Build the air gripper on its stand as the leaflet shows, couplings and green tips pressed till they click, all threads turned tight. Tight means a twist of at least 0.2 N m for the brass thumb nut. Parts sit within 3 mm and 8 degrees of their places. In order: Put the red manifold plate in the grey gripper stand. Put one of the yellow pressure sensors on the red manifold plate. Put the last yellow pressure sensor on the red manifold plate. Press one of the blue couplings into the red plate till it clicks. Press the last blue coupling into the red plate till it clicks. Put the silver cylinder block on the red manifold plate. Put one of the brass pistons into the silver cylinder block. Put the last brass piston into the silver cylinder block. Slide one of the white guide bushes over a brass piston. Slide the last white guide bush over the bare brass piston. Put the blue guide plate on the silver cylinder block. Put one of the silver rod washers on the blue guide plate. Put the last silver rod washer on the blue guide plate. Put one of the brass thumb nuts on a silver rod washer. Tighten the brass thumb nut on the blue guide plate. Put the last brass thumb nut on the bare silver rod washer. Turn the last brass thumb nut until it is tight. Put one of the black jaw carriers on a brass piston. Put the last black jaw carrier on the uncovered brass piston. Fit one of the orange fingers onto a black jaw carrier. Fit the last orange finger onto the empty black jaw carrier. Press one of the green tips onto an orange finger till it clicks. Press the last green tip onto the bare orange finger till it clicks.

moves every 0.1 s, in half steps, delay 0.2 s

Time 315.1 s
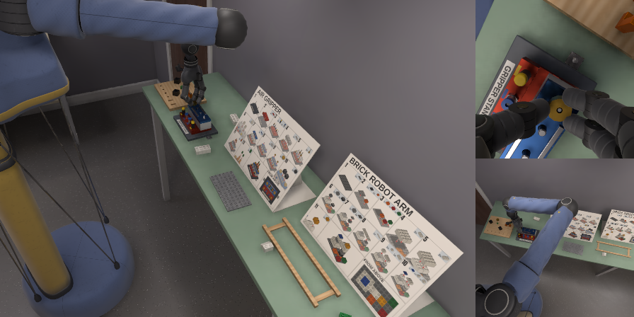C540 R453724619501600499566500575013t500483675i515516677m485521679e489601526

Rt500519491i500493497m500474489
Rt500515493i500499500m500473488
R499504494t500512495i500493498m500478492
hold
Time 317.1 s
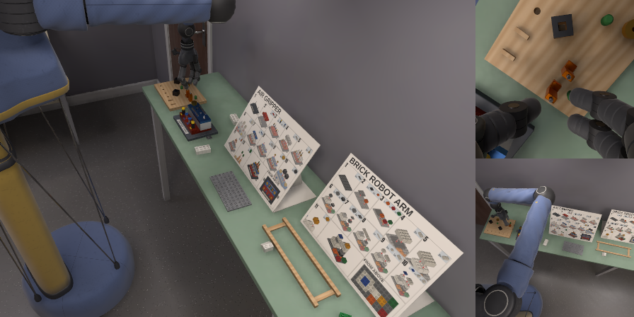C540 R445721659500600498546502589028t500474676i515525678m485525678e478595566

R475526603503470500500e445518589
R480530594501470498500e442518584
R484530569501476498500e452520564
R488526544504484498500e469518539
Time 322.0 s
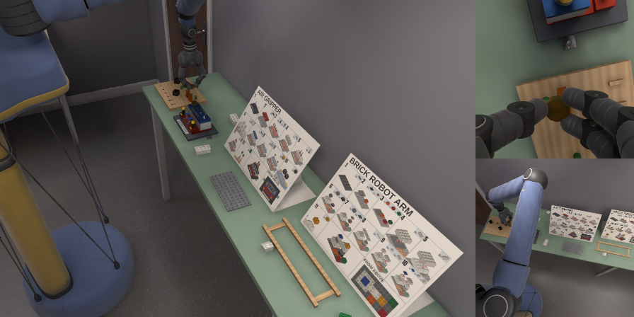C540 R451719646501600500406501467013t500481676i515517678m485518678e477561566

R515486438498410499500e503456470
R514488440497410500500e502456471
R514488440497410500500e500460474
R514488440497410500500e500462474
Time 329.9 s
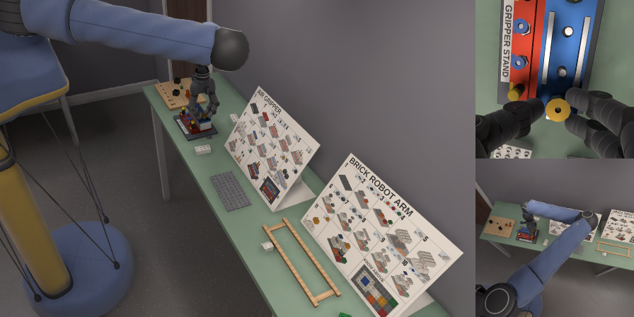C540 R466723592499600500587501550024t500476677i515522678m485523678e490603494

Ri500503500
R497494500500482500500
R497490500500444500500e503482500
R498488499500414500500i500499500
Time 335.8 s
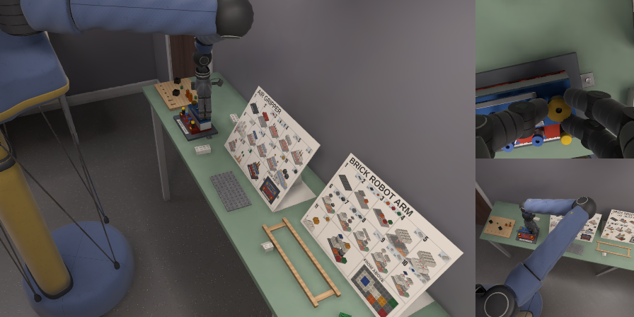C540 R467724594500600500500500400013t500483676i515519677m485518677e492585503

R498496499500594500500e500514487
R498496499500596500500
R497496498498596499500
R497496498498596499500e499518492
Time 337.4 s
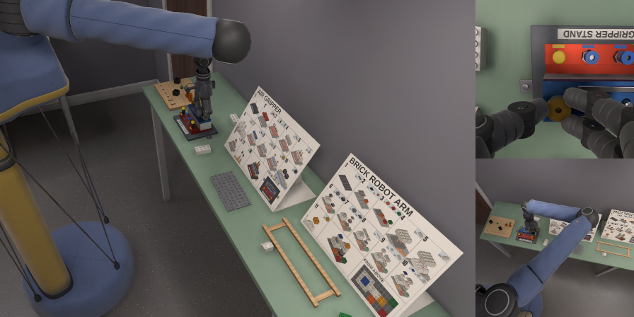C540 R467724592500600500479500598013t500482676i515518677m485518677e491598495

R493494502500596500500
R493496502500596500500
R495494503500594500500e499510492
R495494503500596500500
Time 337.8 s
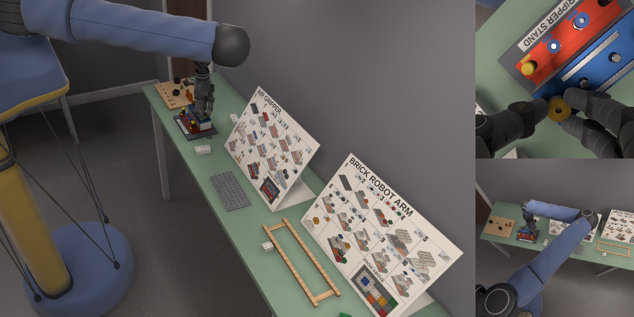C540 R466724592500600499549501587013t500482676i515518677m485518677e490602494

R495494503500578500500
R496494502501540498500
R497494500501510498500
hold
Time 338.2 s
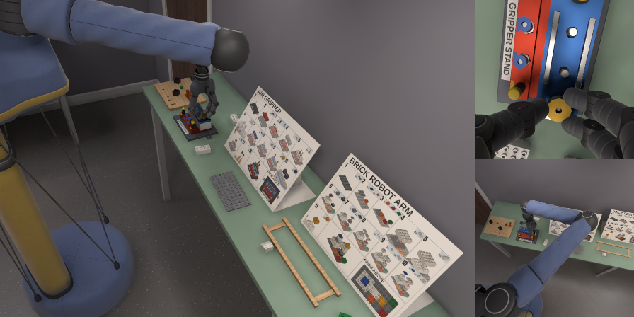C540 R466724592500600500587500550013t500482676i515518677m485518677e490604494

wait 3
R499492502
hold
hold
Rt500507497i500495498m500496498
Rt500501500i500499500m500499500
Rt500499500i500501500m500501500
R497492500t500498500i500503500m500503500
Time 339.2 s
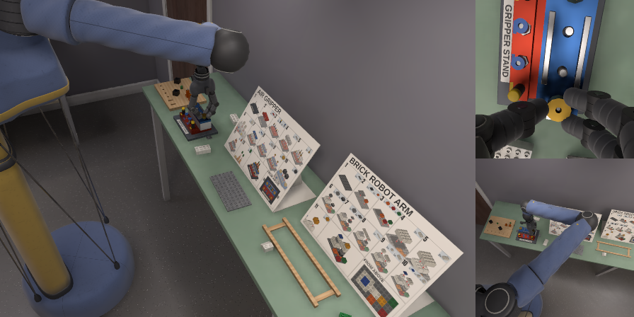C540 R466724592500600500587500550015t500481676i515519677m485518677e490604494

Rt500497499i500504500m500504500
hold
Ri500501500
Rt500497500i500501500
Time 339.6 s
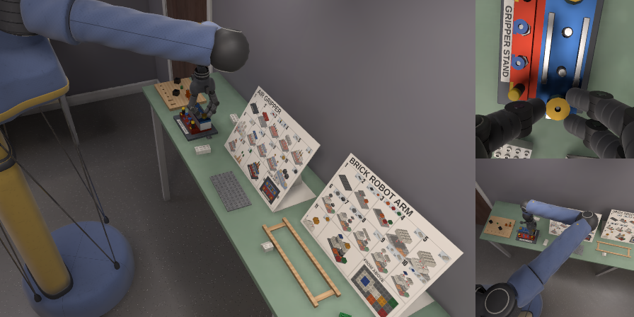C540 R466723592500600500587500550022t500478676i515522677m485522677e490603494

R497496500500482500500m500501500
R498490499500444500500e501488498
R500488497500416500500t500499501i500501501e502480497
R500490497500404500500m500501501e502482501
R498492499500404500500e502484501
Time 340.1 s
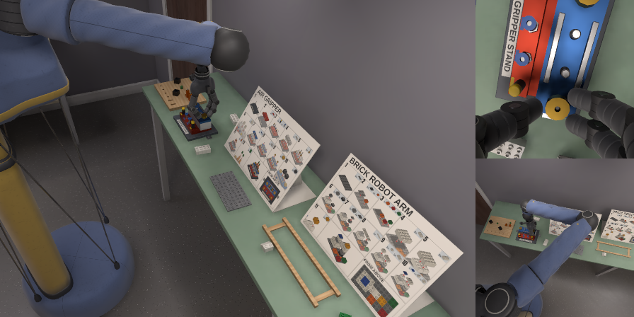C540 R466722592500600500570500572025t500475676i515523678m485523678e490601494

R498494499500404500500
R502496501500406500500
R502496501498404499500
R499496502498404499500e502486507
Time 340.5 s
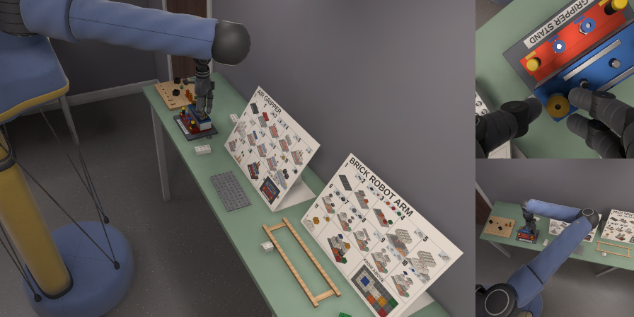C540 R467721592500600500504500600027t500475677i515524678m485524678e491598494

R499498502500404500500
R500496503500404500500e502488501
R499496502500404500500
R498496503500404500500e502486504
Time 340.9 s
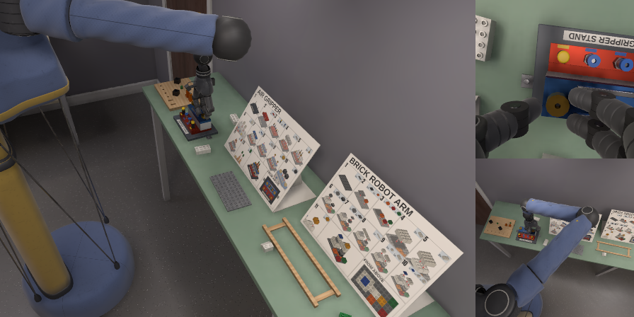C540 R467721592500600500436500577027t500475677i515524678m485524678e491595496

R498498503500406500500
R496496505500406500500e501488508
R495498503500404500500
R498498503501404498500e501482508
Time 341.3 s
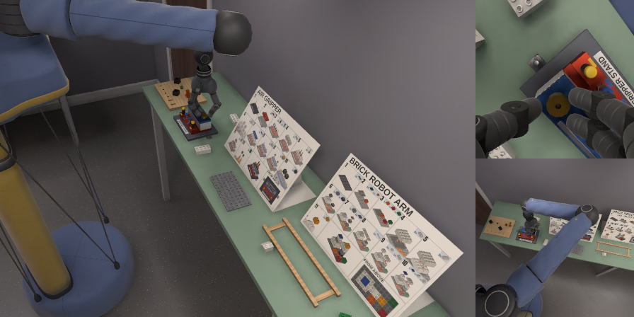C540 R468721593499600500401499515027t500475677i515524678m485524678e491592498

R498496503501404498500
R496494502500406500500
R494498501500404500500
R494498501500406500500e501484508
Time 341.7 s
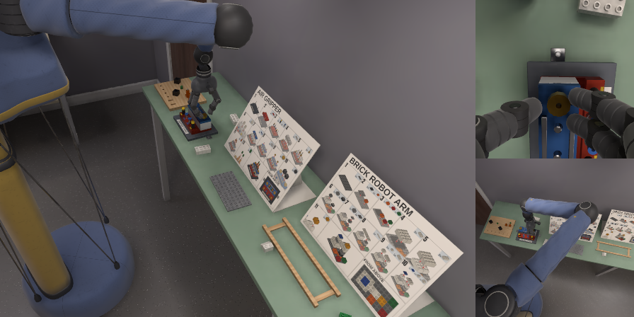C540 R468721593500600500417500444027t500475677i515524678m485524678e492588500

R493496502500406500500
R493496502500404500500
R494496501500404500500e501486506
R494498498500404500500
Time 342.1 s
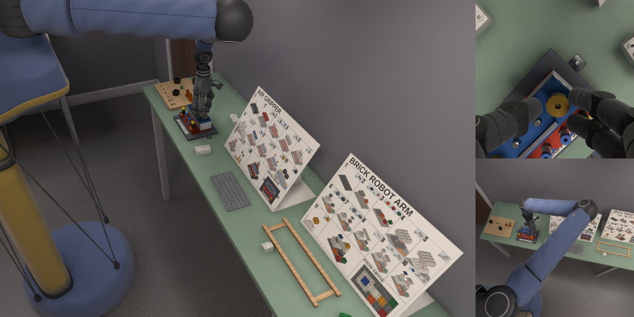C540 R467721594500600500475500403027t500475677i515524678m485524678e492585502

R494496501501404498500
R494496498500406500500
R494498498500404500500e500480510
R494500498500404500500
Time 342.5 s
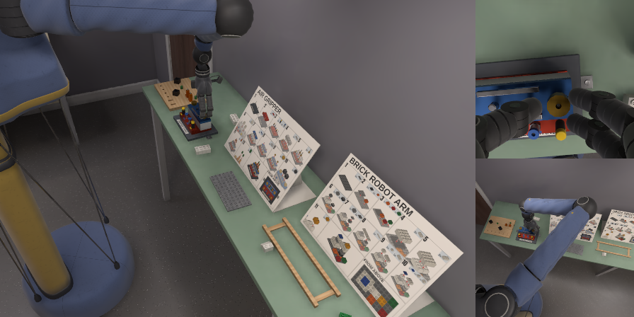C540 R466721594500600500546500411027t500475677i515524678m485524678e492582504

R496500499500404500500
R495506496500406500500e499490507
R497506498500410500500
R497504498500442500500
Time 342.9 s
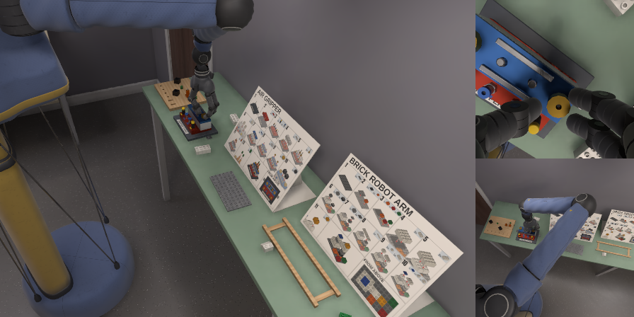C540 R466722593500600500594500465027t500475677i515524678m485524678e492578506

R498498499500478500500
hold
hold
hold
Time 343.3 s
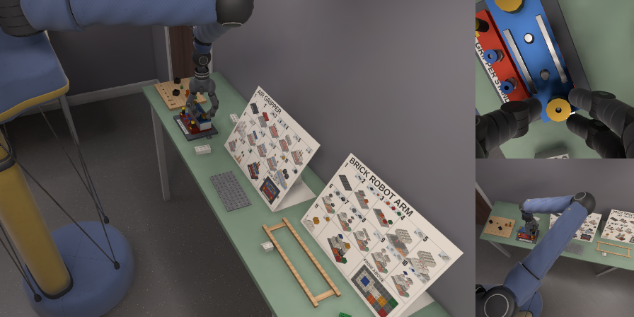C540 R466723593500600499600500500027t500475677i515524678m485524678e492577507

hold
R494498501
R494500501
R497500500
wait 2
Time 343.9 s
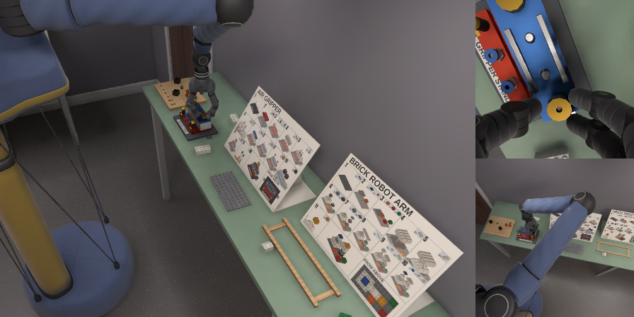C540 R466723593500600499600500500027t500475677i515524678m485524678e492577507

Rt500504500i500496500m500496500
Rt500506500i500494500m500494500
Rm500494500
Rt500506500i500499500m500499500
Rt500503499i500497499m500497499
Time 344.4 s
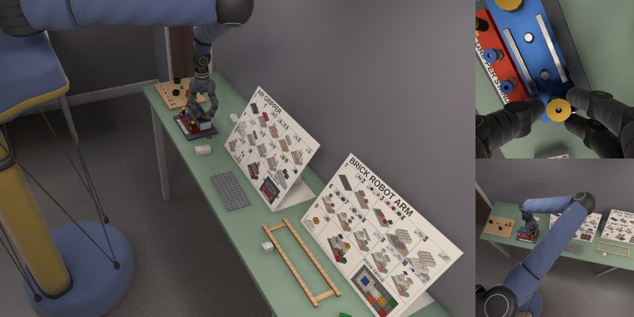C540 R466723593500600499600500500019t500479677i515521679m485521679e492577507

Rt500508497i500493497m500492497
Rt500512494i500488495m500487495
Rt500514494i500486495m500486495
R497496500500504500500t500514494
R496496502500536500500
R496496502500574500500i500488496e500516490
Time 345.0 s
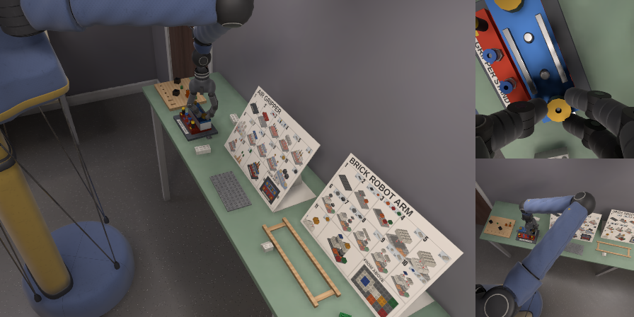C540 R466723593500600499600500499016t500481676i515519678m485519678e492577507

R498496503501594498500
R498496503501596498500
R499496502500596500500
R499496502500594500500e501516493
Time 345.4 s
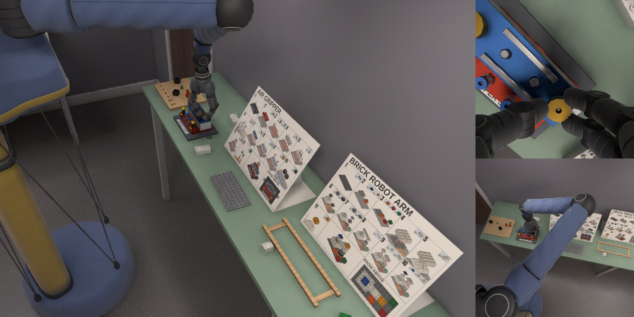C540 R466723593500600500584500446014t500482676i515518678m485519678e492581505

R499496502500594500500
R499496502500596500500
R499496502500596500500e500520487
R498496499500596500500
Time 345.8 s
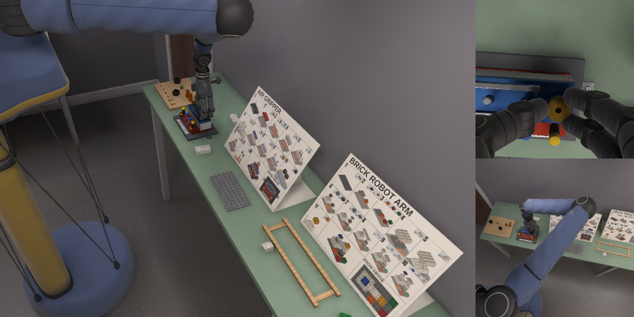C540 R467724594500600500528500404014t500482676i515518678m485518678e492585503

R498494499500594500500e499518489
R498496499500596500500
R498496499500596500500e499516489
R498494499500596500500
